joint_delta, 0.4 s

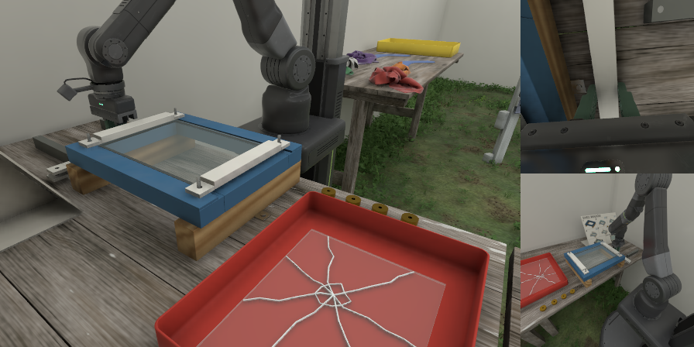R joints 16 41 91 0 48 -15, 501 -194 29, 0 0 -100, -1 -100 0, 29. Torso joints 413. Base. Camera 905 496 336, -73 -51 -46, -58 82 1

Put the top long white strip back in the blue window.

R500477493500530500471 B500500500
